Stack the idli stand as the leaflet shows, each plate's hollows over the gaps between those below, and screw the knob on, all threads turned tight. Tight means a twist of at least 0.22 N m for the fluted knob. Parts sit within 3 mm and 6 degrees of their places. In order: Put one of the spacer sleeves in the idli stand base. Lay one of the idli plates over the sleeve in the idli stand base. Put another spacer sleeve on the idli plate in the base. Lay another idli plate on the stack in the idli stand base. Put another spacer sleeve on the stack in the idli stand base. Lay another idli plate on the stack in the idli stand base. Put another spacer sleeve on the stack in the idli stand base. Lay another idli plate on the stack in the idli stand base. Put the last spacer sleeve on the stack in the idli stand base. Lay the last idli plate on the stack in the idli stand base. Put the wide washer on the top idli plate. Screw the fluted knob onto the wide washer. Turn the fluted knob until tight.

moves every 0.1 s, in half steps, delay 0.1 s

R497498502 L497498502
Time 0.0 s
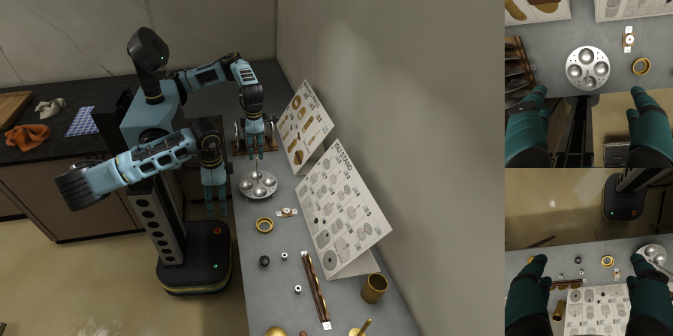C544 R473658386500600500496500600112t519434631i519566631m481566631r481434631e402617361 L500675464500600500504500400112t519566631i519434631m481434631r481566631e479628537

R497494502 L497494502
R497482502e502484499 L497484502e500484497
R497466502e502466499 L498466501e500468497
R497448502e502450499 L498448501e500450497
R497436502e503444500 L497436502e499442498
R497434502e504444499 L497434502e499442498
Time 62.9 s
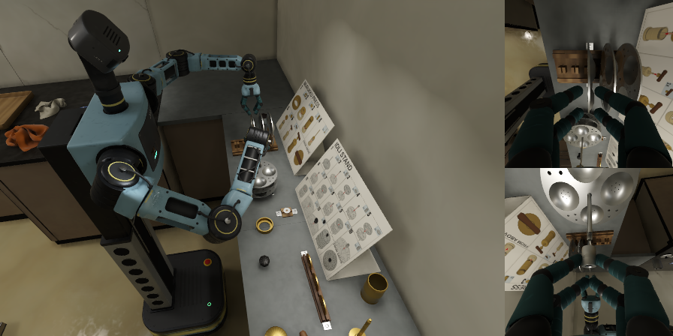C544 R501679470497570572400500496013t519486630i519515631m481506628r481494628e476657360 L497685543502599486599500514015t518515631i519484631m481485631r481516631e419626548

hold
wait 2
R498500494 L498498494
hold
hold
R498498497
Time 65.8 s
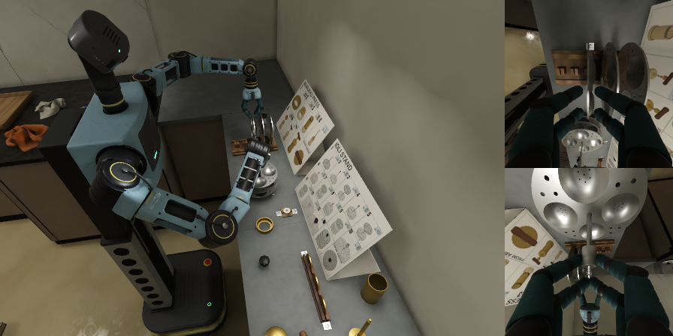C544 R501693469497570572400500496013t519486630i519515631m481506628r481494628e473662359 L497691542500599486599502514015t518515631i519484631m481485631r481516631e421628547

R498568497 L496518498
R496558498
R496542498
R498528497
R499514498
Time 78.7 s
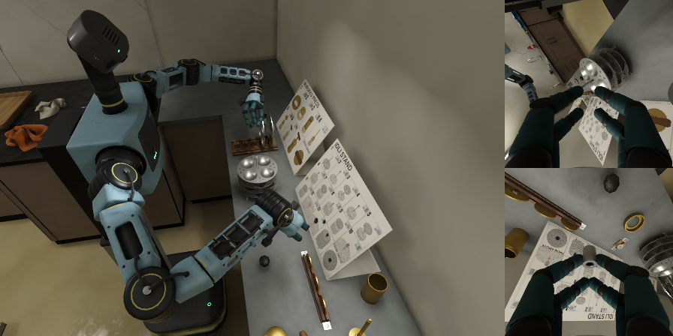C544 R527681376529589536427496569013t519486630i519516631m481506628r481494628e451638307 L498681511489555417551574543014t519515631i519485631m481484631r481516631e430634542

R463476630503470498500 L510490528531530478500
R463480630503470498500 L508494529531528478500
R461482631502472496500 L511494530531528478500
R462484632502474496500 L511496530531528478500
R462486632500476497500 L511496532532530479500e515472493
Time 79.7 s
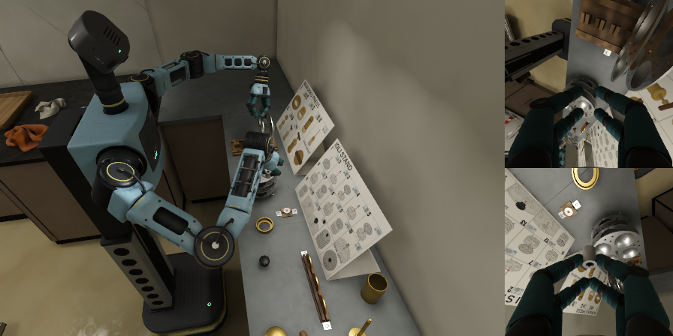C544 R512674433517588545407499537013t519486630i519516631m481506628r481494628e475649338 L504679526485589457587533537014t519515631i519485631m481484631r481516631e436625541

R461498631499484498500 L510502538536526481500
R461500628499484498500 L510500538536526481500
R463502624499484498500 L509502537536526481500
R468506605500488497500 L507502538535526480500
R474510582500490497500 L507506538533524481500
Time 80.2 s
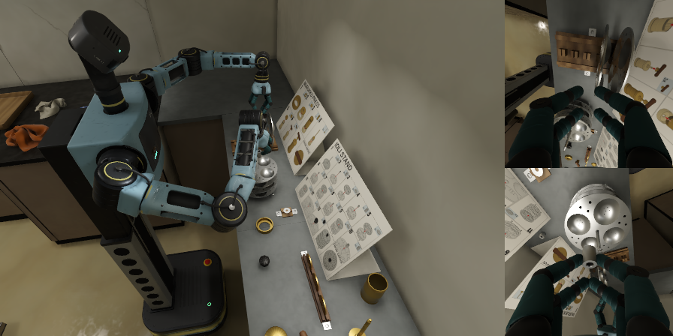C544 R505675462511589545403500525013t519486630i519516631m481506628r481494628e481648363 L506680536492599485596511524014t519515631i519485631m481484631r481516631e434623542

R483522549 L504518527527518486500
R492530522 L501528514517512492500
R498526501 L500526503
hold
L499502498502500499500
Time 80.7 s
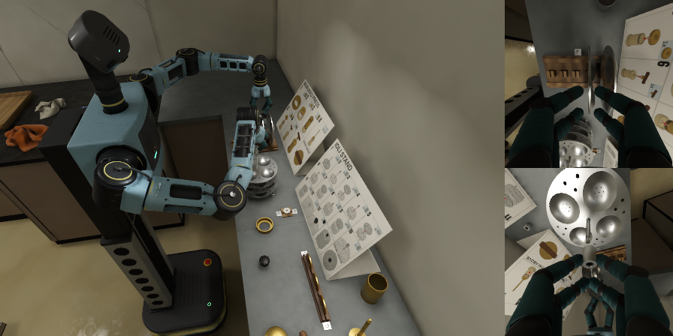C544 R502680471511588545402501521013t519486630i519516631m481506628r481494628e480649373 L508685541499600500599501514014t519515631i519485631m481484631r481516631e431623543

hold
L496498498
hold
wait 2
R499498496 L499498496
R498498494 L499498496
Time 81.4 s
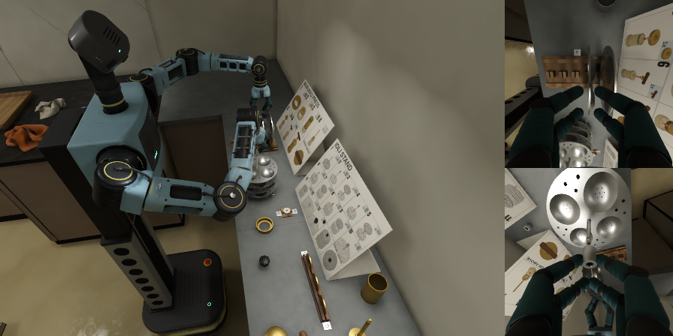C544 R502680470511588546402501522013t519486630i519516631m481506628r481494628e480649372 L508685541500600500599500514014t519515631i519485631m481484631r481516631e431623543

hold
L499498496
Rt500509497i500482492
hold
hold
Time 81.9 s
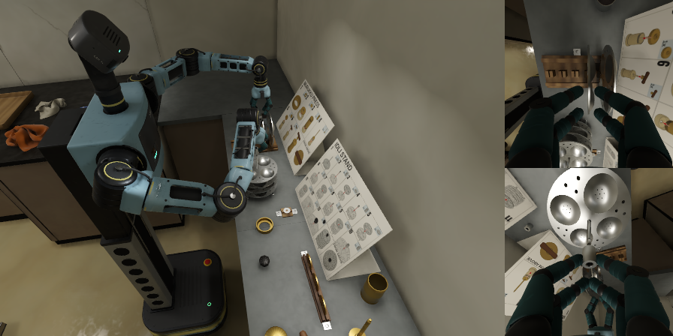C544 R502680470511588546402501522013t519486631i519515630m481506628r481494628e480649372 L508685541500600500599500514014t519515631i519485631m481484631r481516631e431623543

R500500497501500502500
R502502496502500506500
R502504496501500507500
R499506496
R498508497
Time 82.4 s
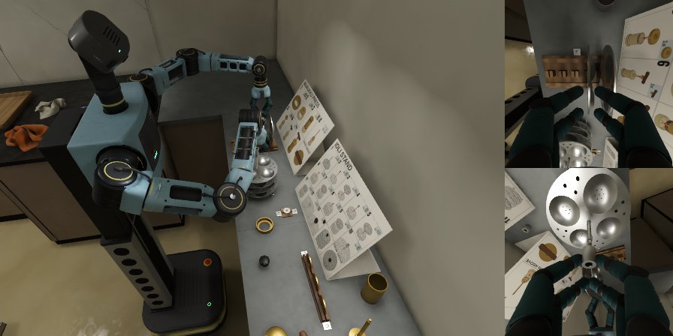C544 R503680470508588546402498522013t519486631i519515630m481506628r481494628e480649372 L508685541500600500599500514014t519515631i519485631m481484631r481516631e431623543

R498510497
R498510497
R498510497
R498510497
R498510497
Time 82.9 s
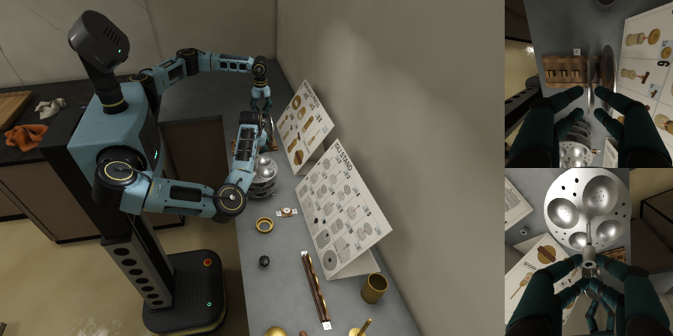C544 R502683470508589546402497522013t519486631i519515630m481506628r481494628e480650372 L508685541500600500599500514014t519515631i519485631m481484631r481516631e431623543

hold
hold
R499500498
hold
hold
R498498497
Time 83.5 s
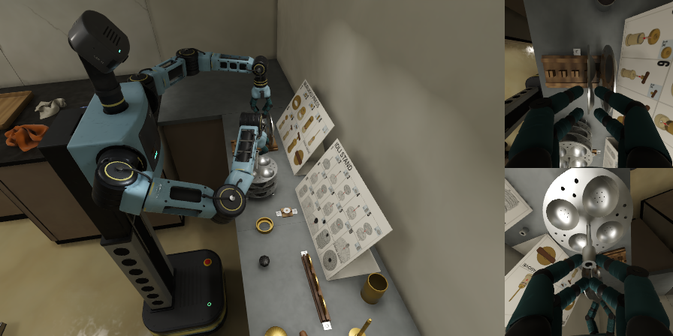C544 R503684470508589546402497522013t519486631i519515630m481506628r481494628e480651372 L508685541500600500599500514014t519515631i519485631m481484631r481516631e431623543

hold
R498502497
R498516497 L499508496498500501500
R498534497i500484493 L499520496500500503500
R498552497 L500530497
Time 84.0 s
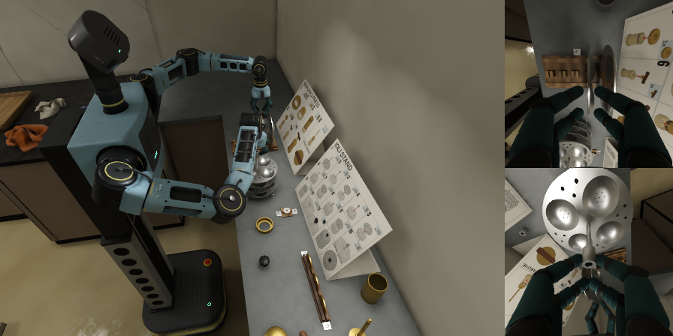C544 R502685470508589546402497522013t519486631i519515630m481506628r481494628e479651372 L508686541500600500599500514014t519515631i519485631m481484631r481516631e431623543

R499562498 L499534498500500503500
R499562496 L498532497
R499554496 L498526497
R499538496 L498516497
R498526497
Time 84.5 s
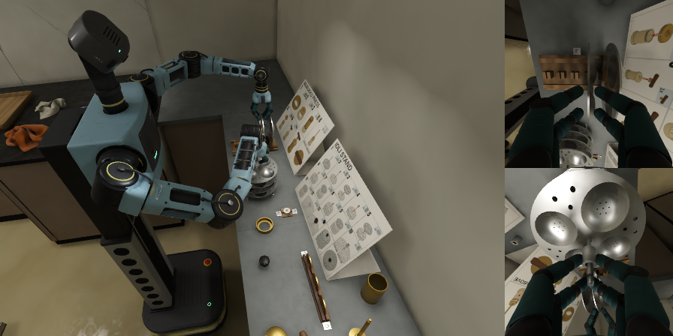C544 R502697470508589546402497521013t519486631i519515630m481506628r481494628e477656371 L508692541498600499599502514014t519515631i519485631m481484631r481516631e433626542

R498514497 L498500497
hold
hold
hold
Rt500507497i500487495m500495498r500505498 Lt500496500i500505500m500505500r500495500
Rt500503499i500496498m500498499r500502499
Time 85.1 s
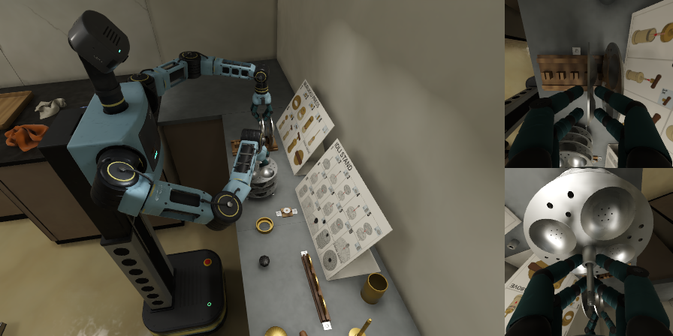C544 R502701470508589546402497522013t519486631i519515630m481506628r481494628e476657371 L508694541498600499599502514014t519515631i519485631m481484631r481516631e433626542

Rt500499500i500501500m500501500r500499500 Lt500496500m500505500
Rt500497500i500503500m500503500r500497500 Lt500496500i500505500m500505500r500495500
Rt500495500i500504500m500505500r500495500 Lt500496500i500505500m500505500r500495500
Rt500491500i500509500m500512502r500488502 Lt500496500i500505500m500505500r500495500
R499500498t500493500i500506500m500513502r500488502 Lt500496500i500501500m500505500r500499500
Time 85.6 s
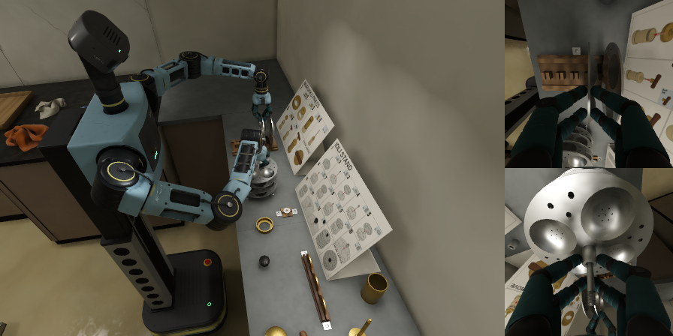C544 R502701470508589546402497522019t519483631i519519631m481509628r481491628e476657371 L508694541498600499599502514002t519509631i519491631m481491631r481509631e433626542

Rt500496500i500503500m500511502r500490502 Lt500491496i500514493m500515493r500485493
Rr500493501 Lt500482489i500529481m500529481r500471481
Rm500504501r500496501 Lt500475483i500538470m500537469r500462470
Rm500502501 Lt500476484m500536470
Lt500477485i500536472
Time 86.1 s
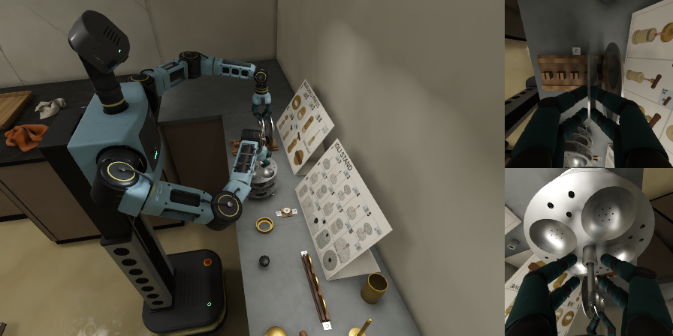C544 R503701470508589546402497522031t519476631i519524631m481522630r481478630e476657371 L508694541498600499599502514000t519506630i519494630m481494631r481507631e433626542

R498496494 L498494497m500535471
R495488481 L499476498
R491478466 L498454497500498500500
R486468444e507490448 L497432493496496501500
R485462427 L492422483490494503500
R489466409 L483428473478490505500
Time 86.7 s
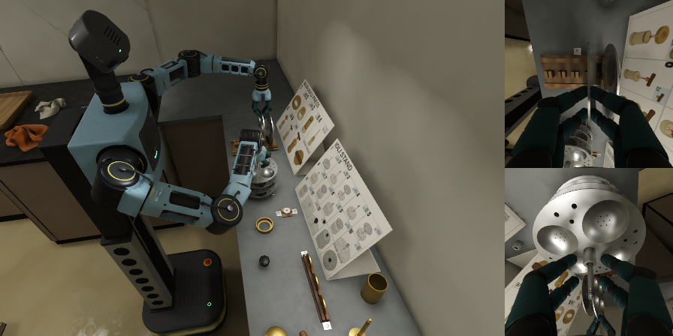C544 R502698466508588546402498522031t519476631i519524631m481523631r481477631e477657366 L508688541498600499599503515000t519506630i519494630m481494631r481507631e432624542

R497476397 L474442464468486508500
R504486384498502501500 L470454460459482510500
R511494376 L468462457456480512500
R514498376 L468466454456480512500
R516500385 L468466454455480511500
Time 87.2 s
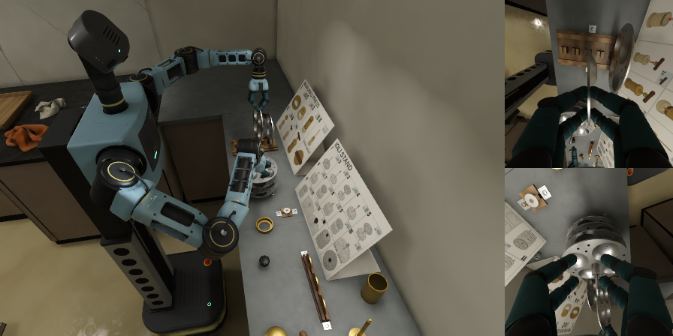C544 R501693444509588546403498523031t519476631i519524631m481523631r481477631e475655346 L503676533494597476596512524000t519506630i519494630m481494631r481507631e430622544

R514500409501498502500 L468468454456480509500
R510500436 L467468455455480511500
R507500464500498500500 L467468455455480511500
L468470457455480511500
L469472458456478509500
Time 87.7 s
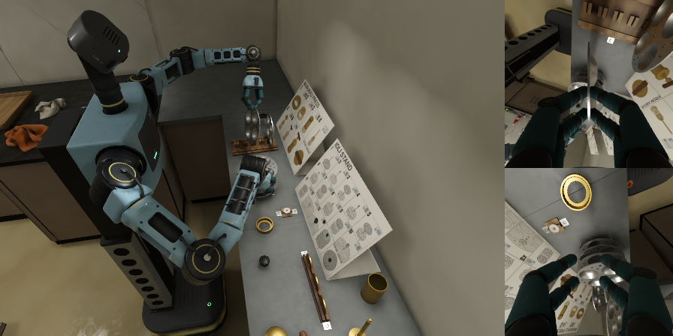C544 R504693426508588546403497522031t519476631i519524631m481523631r481477631e469652331 L497668523493584446591528531000t519506630i519494630m481494631r481507631e424624546

R498500497 L473474460456476509500
L474476462458474508500
L477480462459472507500
L478482463461472506500
L483484465460470504500
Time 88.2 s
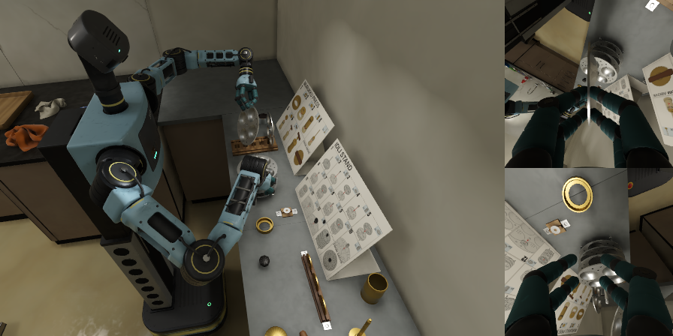C544 R505693425508588546402498522031t519476631i519524631m481523631r481477631e469652330 L492663514501563422583543536000t519506630i519494630m481494631r481507631e415625549

L485488468461468503500
L486490470461466503500
L488492472464466503500
L490494472464466503500
L490496472464464503500
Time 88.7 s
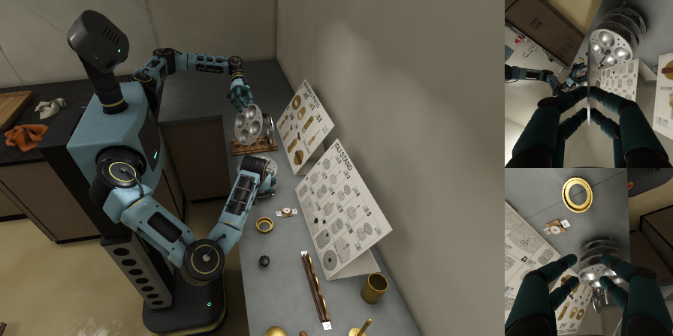C544 R505693425508588546402498522031t519476631i519524631m481523631r481477631e469652330 L489660507519540410573556540000t519506630i519494630m481494631r481507630e403625550

L492500471465464505500
L492502471467464506500
L491506469466466509500
L491510466465466510500t500478486i500536471m500536470
L491514466464466513500
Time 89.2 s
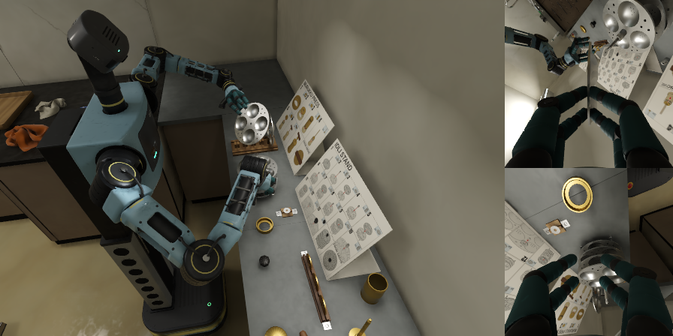C544 R504693425508588546402498522031t519476631i519524631m481523631r481477631e469652330 L489659501541518411560569542000t519506630i519494630m481494631r481506630e394622550

L490518462467468516500
L490520462467470519500
L489526458469472522500
L491528456467474523500
L489532455467476526500
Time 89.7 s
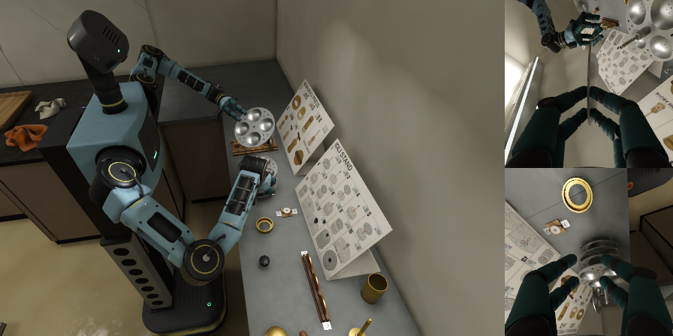C544 R504693425508588546402498522031t519476631i519524631m481523631r481477631e469652330 L488663494561503420541585534000t519506630i519494630m481494631r481506630e390621550

L489534455468478528500
L489538455467480529500
L489538455467480529500
L491538453467480529500
L489538455470480529500
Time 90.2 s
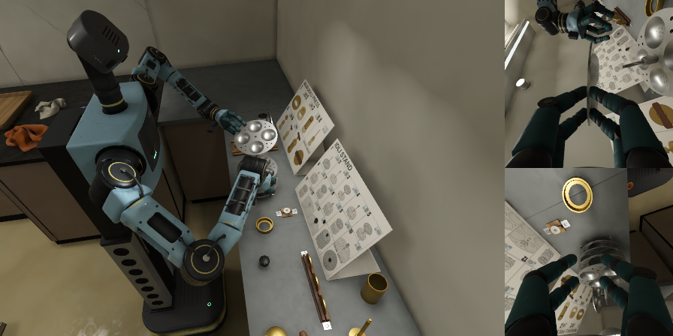C544 R505693425508588546402498522031t519476631i519524631m481523631r481477631e469652331 L486670485573499432518597517000t519506630i519494630m481494631r481506630e392624550

L492544461476484524500
L492548471481488518500
L496550483
L497544493495496504500
L498528497e524512498
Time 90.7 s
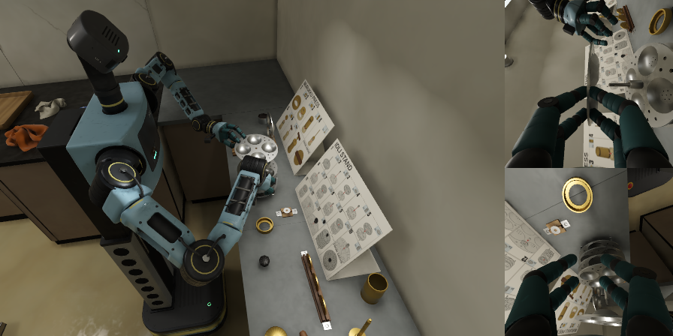C544 R504693425508588546402498522031t519476631i519524631m481523631r481477631e469652331 L485680478580500441500600500000t519506630i519494630m481494631r481506630e398630550

hold
hold
hold
hold
Lt500479487
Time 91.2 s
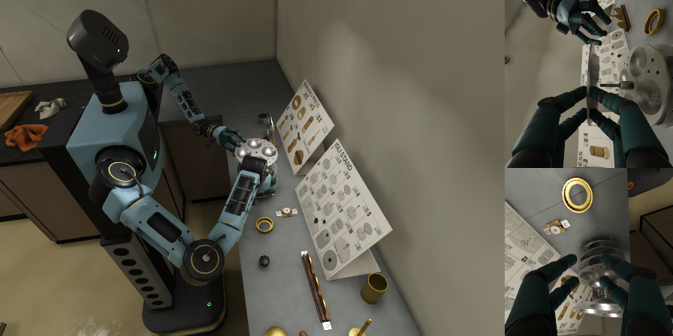C544 R504693425508588546402498522031t519476631i519524631m481523631r481477631e469652330 L485684478581500441500600500000t519506630i519494630m481494631r481506630e401631550

hold
L498498501
R497498500
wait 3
R499500498 L499500498
L497502500
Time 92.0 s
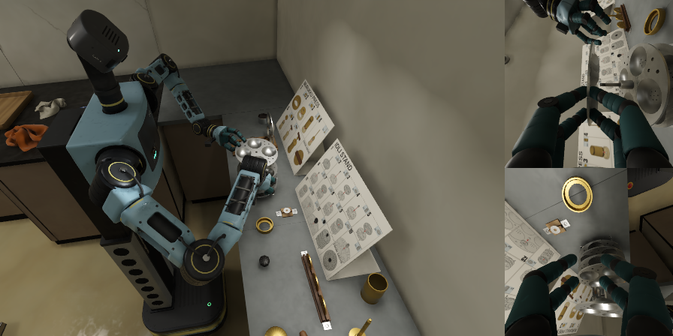C544 R504693425508588546402498522031t519476631i519524631m481523631r481477631e469652331 L485684478581500441500600500000t519506630i519494630m481494631r481506630e401631550

L498504501
L498506501
L499508498
L499512498
L498512497
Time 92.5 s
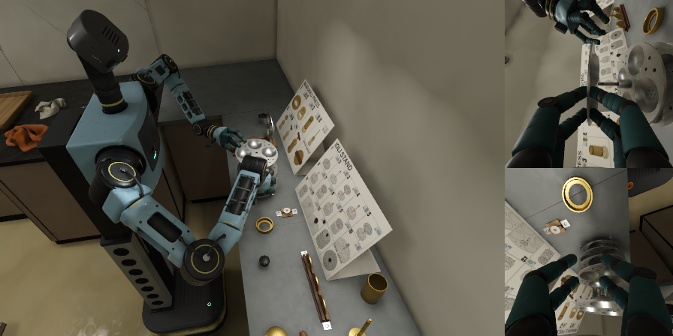C544 R505693426508588546402498522031t519476631i519524631m481523631r481477631e469652331 L485685479581500441500600500000t519506630i519494630m481494631r481506630e402632550

L497512500
L497512500
L497512500
L498512497
L498508497
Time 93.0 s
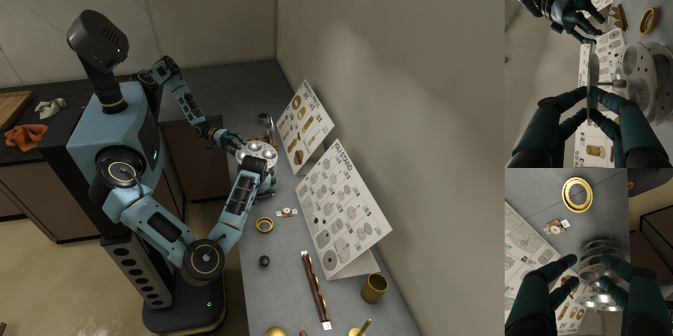C544 R505693425508588546402498522031t519476631i519524631m481523631r481477631e469652331 L485688479581500441500600500000t519506630i519494630m481494631r481506630e403633549

Lm500537468
hold
hold
L498516497499500498500
L498534497499498496500
L498548497499496496500
